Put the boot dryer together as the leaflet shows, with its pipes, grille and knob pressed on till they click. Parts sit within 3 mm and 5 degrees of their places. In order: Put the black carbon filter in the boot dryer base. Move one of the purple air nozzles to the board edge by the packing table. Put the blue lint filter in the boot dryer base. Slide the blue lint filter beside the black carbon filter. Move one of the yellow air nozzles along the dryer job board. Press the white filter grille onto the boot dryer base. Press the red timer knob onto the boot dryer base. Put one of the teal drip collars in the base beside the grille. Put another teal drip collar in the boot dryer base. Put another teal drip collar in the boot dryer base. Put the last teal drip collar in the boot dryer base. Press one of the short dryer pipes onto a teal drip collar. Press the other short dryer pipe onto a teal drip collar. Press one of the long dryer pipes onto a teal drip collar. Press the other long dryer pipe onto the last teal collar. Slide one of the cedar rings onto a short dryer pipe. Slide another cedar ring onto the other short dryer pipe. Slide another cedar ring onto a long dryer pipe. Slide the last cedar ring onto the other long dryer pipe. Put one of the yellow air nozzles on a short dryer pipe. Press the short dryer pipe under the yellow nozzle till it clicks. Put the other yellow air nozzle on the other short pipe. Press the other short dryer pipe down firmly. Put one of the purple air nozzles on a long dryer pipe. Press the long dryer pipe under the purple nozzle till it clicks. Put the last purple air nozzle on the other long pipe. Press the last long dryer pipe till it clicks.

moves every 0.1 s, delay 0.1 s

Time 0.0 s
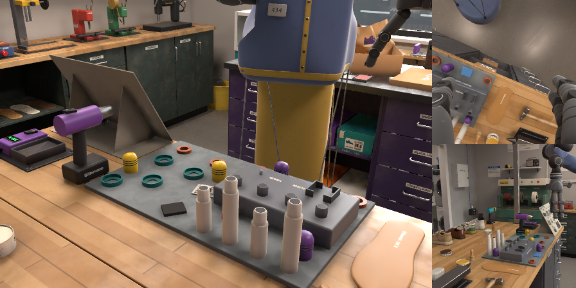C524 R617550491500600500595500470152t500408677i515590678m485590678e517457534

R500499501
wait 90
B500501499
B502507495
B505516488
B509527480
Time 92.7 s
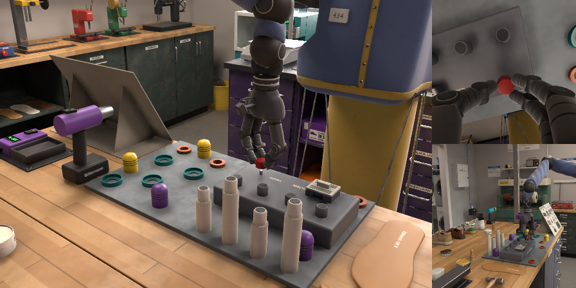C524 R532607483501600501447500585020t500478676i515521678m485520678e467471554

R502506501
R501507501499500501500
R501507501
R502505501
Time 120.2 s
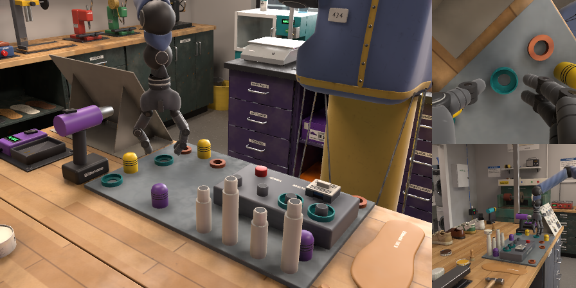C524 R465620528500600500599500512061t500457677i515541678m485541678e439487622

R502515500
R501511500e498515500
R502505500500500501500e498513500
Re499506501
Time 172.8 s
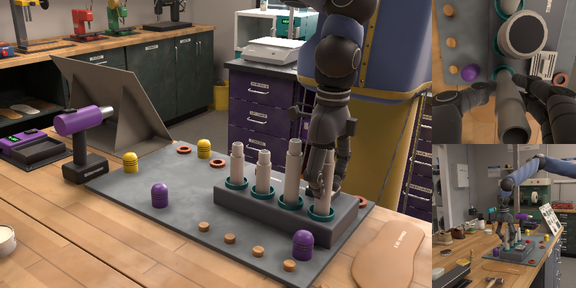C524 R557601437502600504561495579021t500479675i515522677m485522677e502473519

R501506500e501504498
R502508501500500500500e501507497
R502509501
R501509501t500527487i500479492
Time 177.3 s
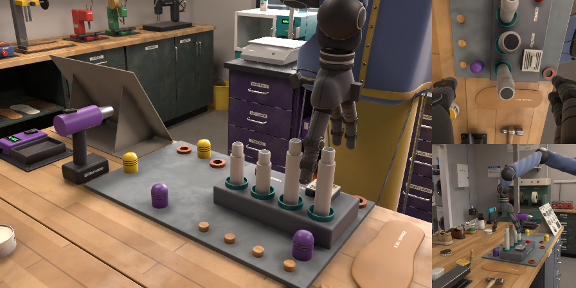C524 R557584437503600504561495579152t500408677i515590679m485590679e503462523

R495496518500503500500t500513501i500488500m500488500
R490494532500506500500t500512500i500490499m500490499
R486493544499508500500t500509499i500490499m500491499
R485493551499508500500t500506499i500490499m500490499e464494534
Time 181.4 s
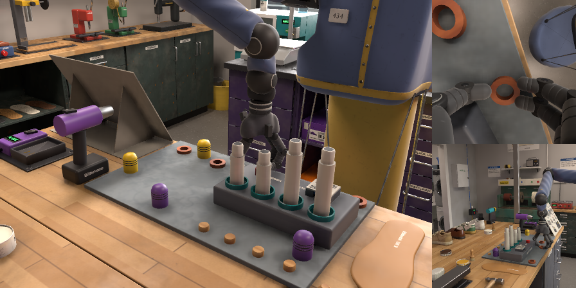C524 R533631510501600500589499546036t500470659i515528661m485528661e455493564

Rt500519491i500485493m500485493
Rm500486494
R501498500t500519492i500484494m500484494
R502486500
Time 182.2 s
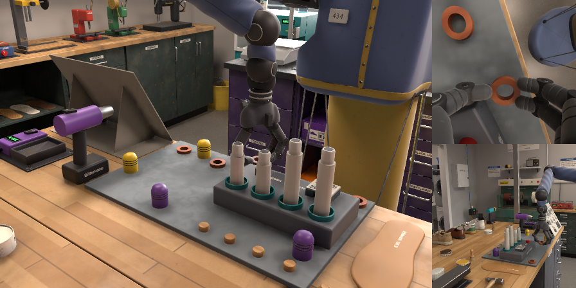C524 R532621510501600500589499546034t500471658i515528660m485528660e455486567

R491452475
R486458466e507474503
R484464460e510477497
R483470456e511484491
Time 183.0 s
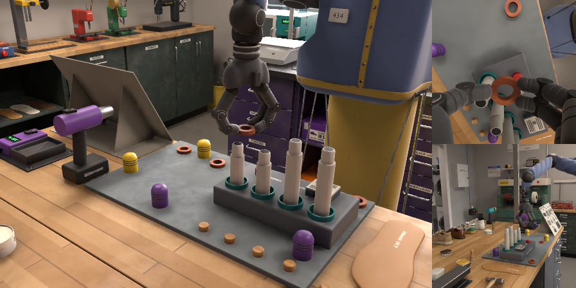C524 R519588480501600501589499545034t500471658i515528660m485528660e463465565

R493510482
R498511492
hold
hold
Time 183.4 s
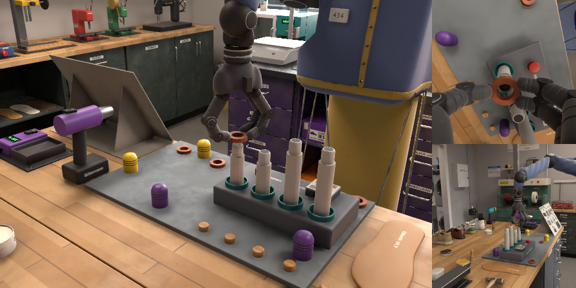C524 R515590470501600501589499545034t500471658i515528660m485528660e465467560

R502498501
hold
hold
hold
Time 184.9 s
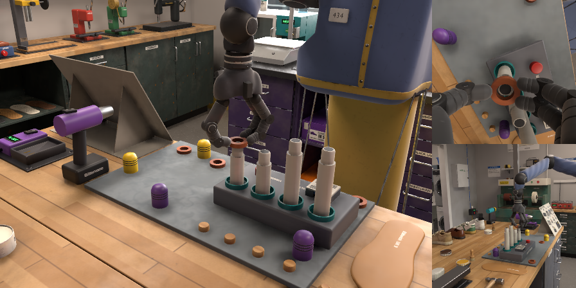C524 R515593470501600499589500546034t500471658i515528660m485528660e465469560

R501510500
R502509501
R502507501
R501505500
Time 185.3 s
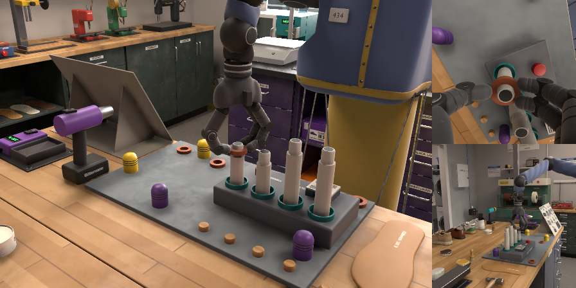C524 R515597470501600499589500546034t500471658i515528660m485528660e464472559

hold
hold
hold
Rt500514494i500488495m500488495
Rt500505498i500496498m500496498
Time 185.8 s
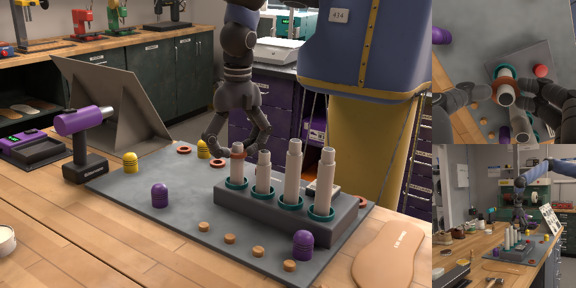C524 R515599470501600499589500546036t500470658i515529660m485528660e464473558

Rt500499500i500501500m500501500
Rt500498500i500502500m500502500
Rt500497500i500503500m500504500
Rt500496500i500504500m500504500
Rt500494501i500505500m500505500
Rt500496500i500503500m500503500
hold
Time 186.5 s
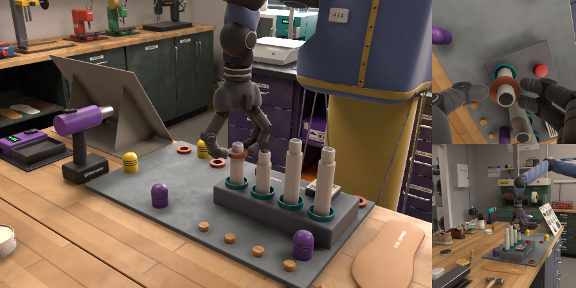C524 R515599470501600499589500546045t500465659i515533660m485533660e464473558

hold
R502497500
R502486501e502490503
R501476505
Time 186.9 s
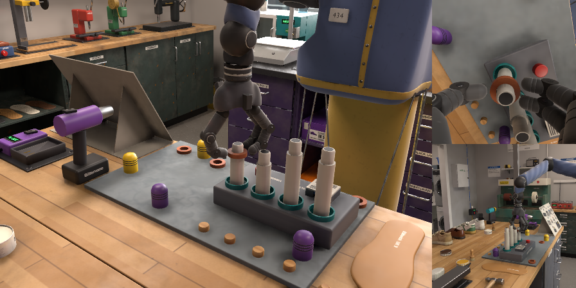C524 R515598470501600499589500546049t500463658i515534660m485534660e464473558

R497482520
R494498537
R491514546
R490523547
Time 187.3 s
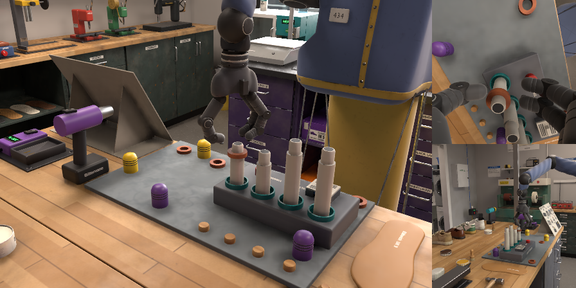C524 R514593478500600499589500546049t500463658i515534660m485534660e461469567

R491527546t500501500e480516530
R493527546e482515530
R493527548501500500500
R492526547
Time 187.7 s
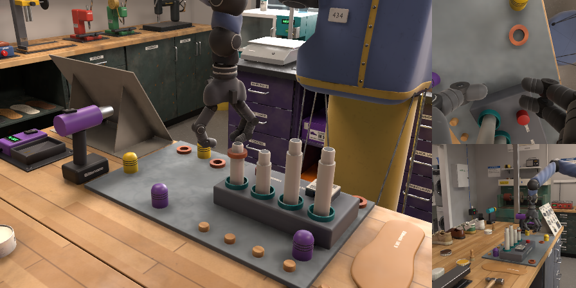C524 R509606501501600499589500546048t500464659i515534660m485534660e452475580

R492528546
R493529542501500499500e485520531
R495528529
R499524513
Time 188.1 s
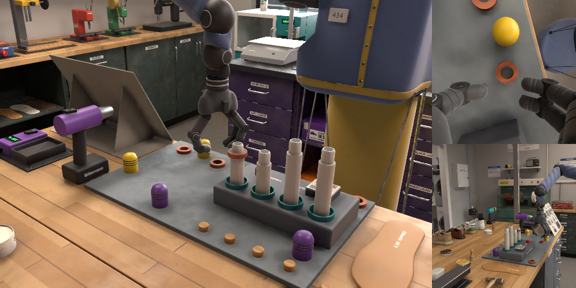C524 R505619520502600500589499546048t500464659i515534660m485534660e445483594

R501514504
R501504501
hold
hold
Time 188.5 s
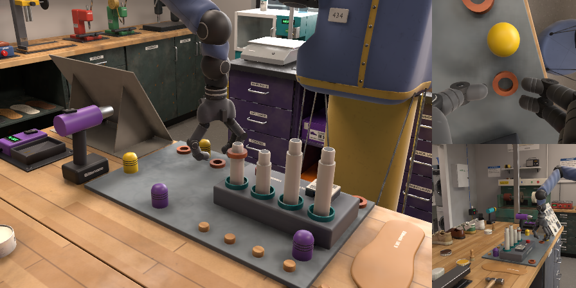C524 R504625522502600500589499546048t500464659i515534660m485534660e443488596

hold
hold
R502506499500500501500
R502514499
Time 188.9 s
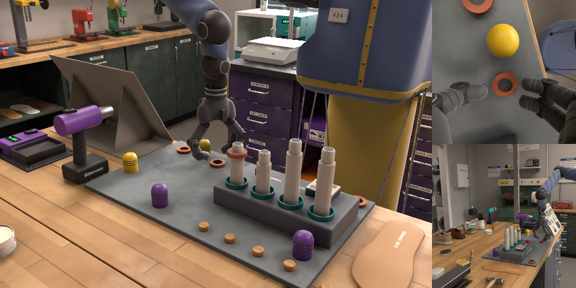C524 R504625522501600500589499546048t500464659i515534660m485534660e443488596

R502515500
R501511500
R501506501
hold
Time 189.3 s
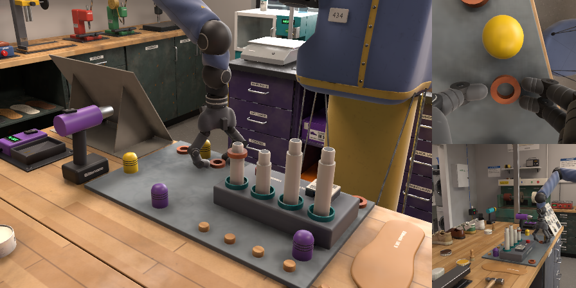C524 R504631522501600500589499546048t500464658i515534660m485534660e443492593

hold
Rt500503500i500496500m500496500
R501501500t500511500i500488500m500488500
hold
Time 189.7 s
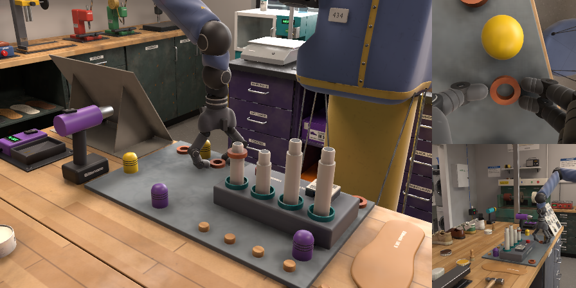C524 R504631522501600500589499546044t500466658i515532660m485532660e443493593

Rt500505500i500495500m500495500
Rt500502499i500498499m500499499
Rt500510495i500492496m500493496
Rt500516492i500486494m500487494
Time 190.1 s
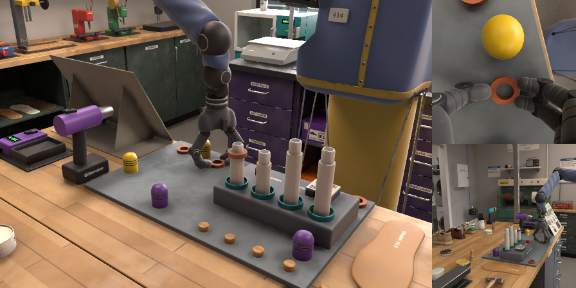C524 R504631522501600500589499546036t500470658i515528660m485527660e443493593

R502501501t500518491i500485493m500486493
R502499501t500519492i500484494m500484494
R502489501e501492503
R502476500t500519491
R502460499m500484493
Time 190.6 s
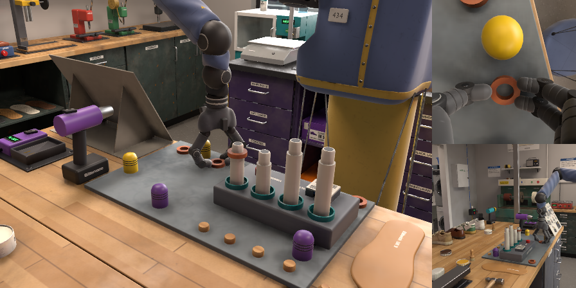C524 R504630522501600500589499546034t500471658i515528660m485527660e443491594

R502451499
R504449494e506468508
R506451487e509468499
R510455477e512472488
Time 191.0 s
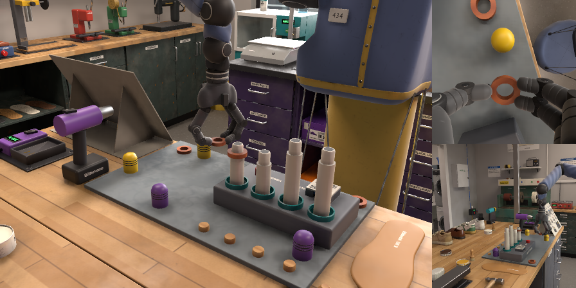C524 R505611521501600499589500546034t500471658i515528660m485527660e445479598

R514461469501501500500
R517470461
R518479457
R520485454e519491460
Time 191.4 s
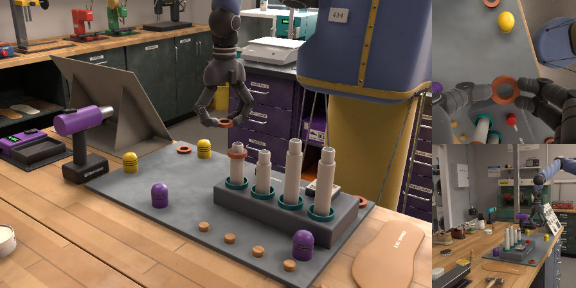C524 R510595508501600500589499545034t500471658i515528660m485527660e451468589

R521488453e521492459
R521489454
R520489454
R520489454
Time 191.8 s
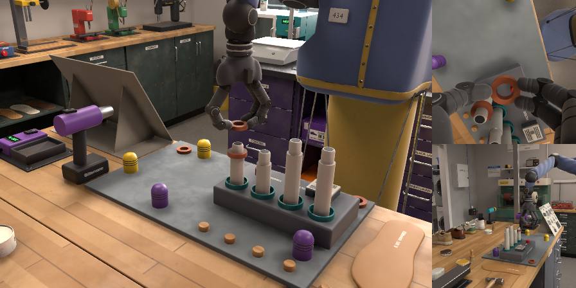C524 R518589488501600501589499545034t500471658i515528660m485527660e460465571

R520489453e525497462
R520491454e527498462
R519495457e525502465
R514506471
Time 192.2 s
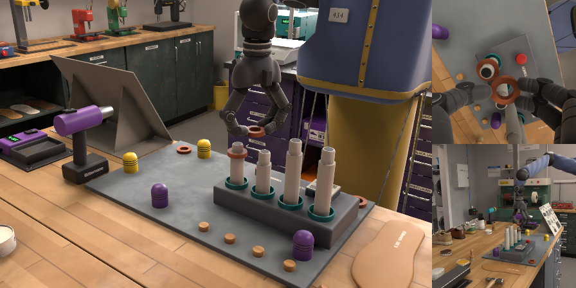C524 R526585468501600501589499545034t500471658i515528660m485527660e471463554

R507514485
R502512496
hold
R502499501500500500500
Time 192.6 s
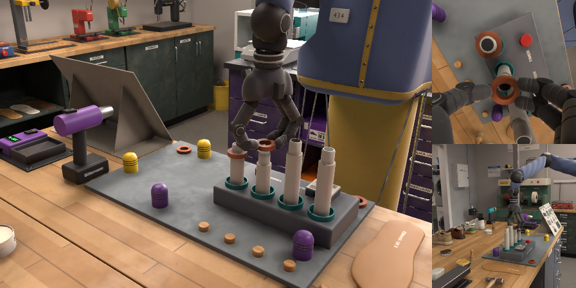C524 R529590459501600501589499545034t500471658i515528660m485527660e475466546

hold
hold
R502502500
R502505500499499500500
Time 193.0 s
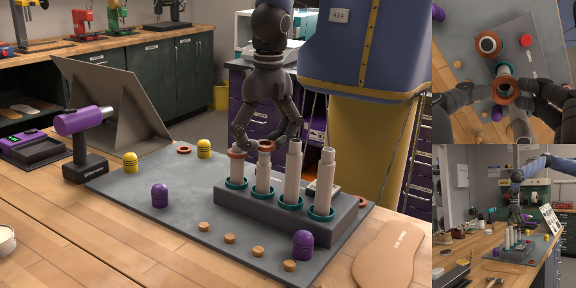C524 R530590459501600501589499545034t500471658i515528660m485527660e476466546

R502507500
R501508501
R501508501
R502509500
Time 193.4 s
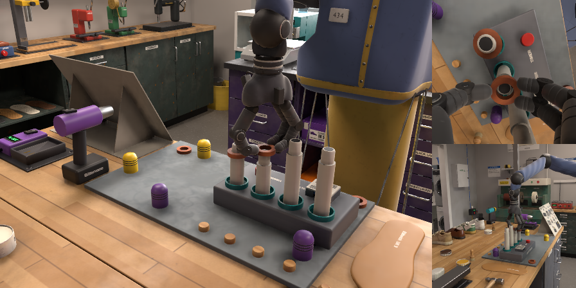C524 R530593459501600500589499546034t500471658i515528660m485527660e475469546

R502509500
R502509500
R502507500
R502505501
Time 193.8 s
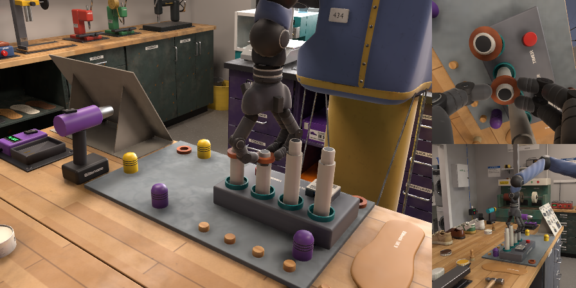C524 R530597459501600500589499546034t500471658i515528660m485527660e475471544

R502502501
R501500500
hold
hold
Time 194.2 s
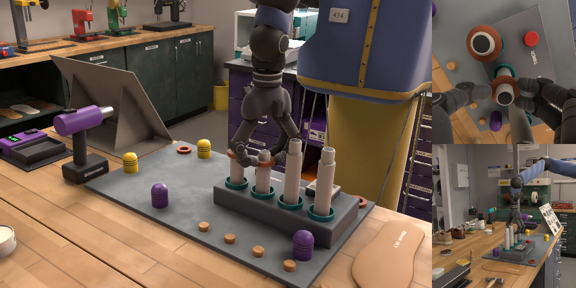C524 R530599459501600500589499546034t500471658i515528660m485527660e474473544

Rt500514493i500488495m500488494
Rt500505498i500496499m500496499
Rt500499500i500501500m500501500
Rt500498500i500502500m500502500
Rt500497500i500503500m500504500
Rt500496500i500504500m500504500
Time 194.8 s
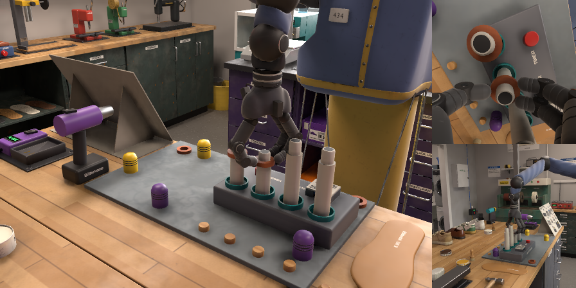C524 R530599459501600500589499546037t500469659i515529660m485528660e474473544

Rt500494500i500505501m500506500
Rt500496500i500503500m500504500
R502497500
R502486500e503491501
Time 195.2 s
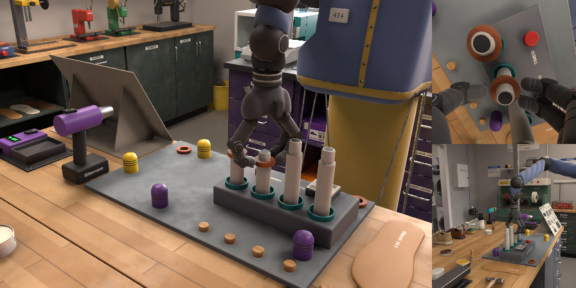C524 R530599459501600500589499546048t500464659i515534661m485534660e474473544

R504473501500501500500
R514462503500505500500t500501500
R525460504500509500500
R537476506501513501500
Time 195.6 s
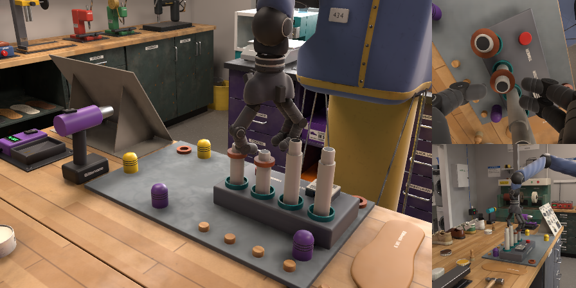C524 R532589459501600500590499543048t500463659i515534660m485534660e475466546

R546495507501517501500e514502483
R550510508501519500500e514513478
R551516508500519499500e514517477
R550518509500519500500
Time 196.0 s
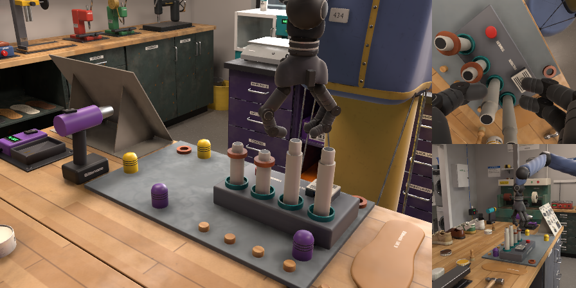C524 R550585462500600500598500520048t500464659i515534660m485534660e481466540

R550518509500519500500
R549521509500518499500
R548526508500517499500e523514475
R543533507500516500500e528507475
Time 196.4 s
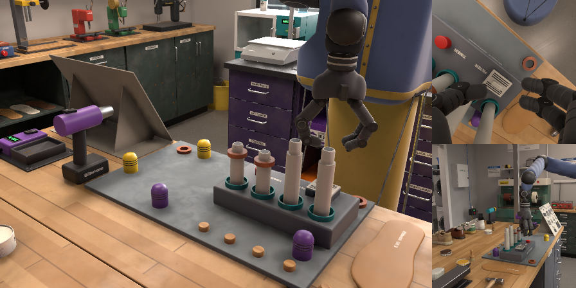C524 R568592465500600500600500495048t500464659i515534660m485534660e489474529

R536539506500513500500e523518476
R526546506500510499500e512534480
R515547504499506499500e506538485
R509541502499503499500e504533489
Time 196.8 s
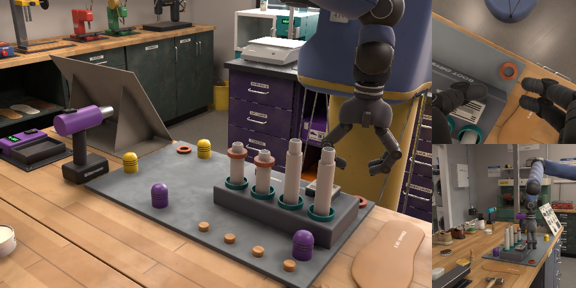C524 R586611468500600500596500472048t500464659i515534660m485534660e500481518

R503530501
R502515501
R501504501
hold
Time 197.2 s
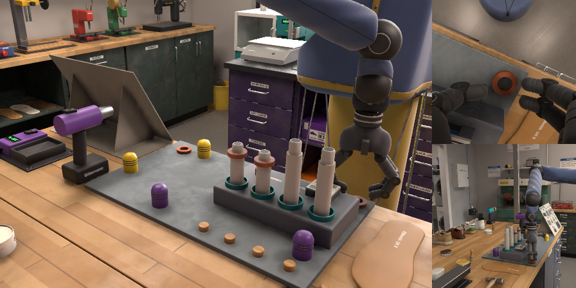C524 R588625469501600500595499469048t500464659i515534660m485534660e501492514

hold
R501507500
R502515500
R502516501
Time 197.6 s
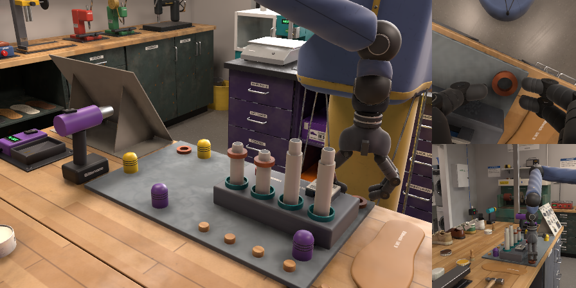C524 R588626469501600499595499469048t500464659i515534660m485534660e501493514

R501511500500499501500
R501506501
hold
hold
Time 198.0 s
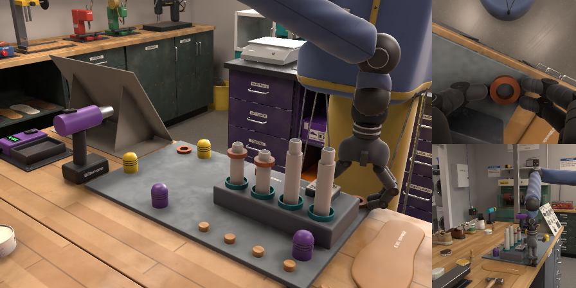C524 R588631469501600500595499470047t500464659i515534660m485534660e502497513

hold
Rt500508500i500492500m500492500
Rt500511500i500488500m500488500
Rt500506500
R501500500t500499500i500500499m500501500
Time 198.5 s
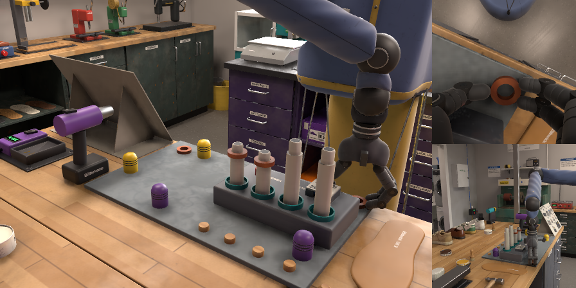C524 R588631469501600500595499470040t500468659i515531660m485531660e502497513

Rt500507496i500496497m500496497
Rt500515493i500490495m500491495
Rt500519491i500485494m500485494
hold
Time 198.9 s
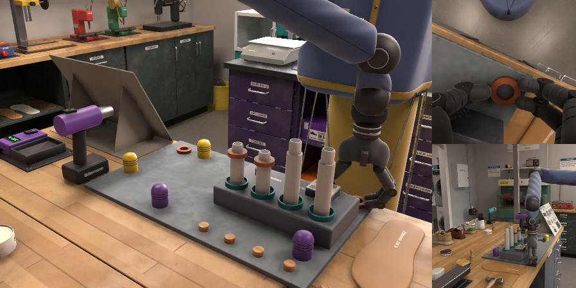C524 R588631469501600500595499470036t500470658i515528660m485528660e502497513

hold
Rt500514495i500488496m500488496
Rt500513495i500489496m500489496
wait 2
R501486500
R501470500e496479506
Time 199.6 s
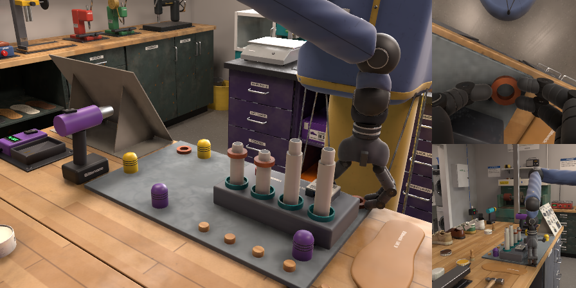C524 R588631469501600500595499470035t500471658i515528660m485528660e502497513

R502455500e497469508
R502447500500500500500t500514494i500488495m500488495e496464511
R500443498t500515493i500486494m500486494e496463513
R496443495501499500500t500517492i500485493m500485493e497463514
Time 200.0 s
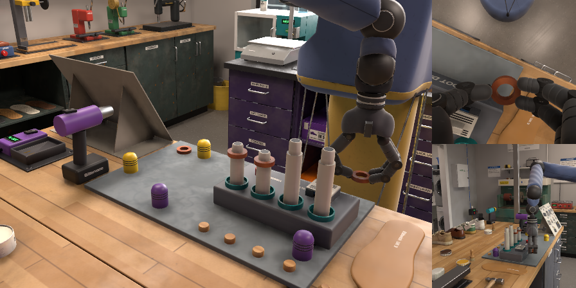C524 R588611469501600499595499470035t500471658i515528660m485528660e501484517

R491446489501498500500t500518491i500484493m500484493e496465515
R485449482500496500500
R477457474500494500500
R471464468501493500500
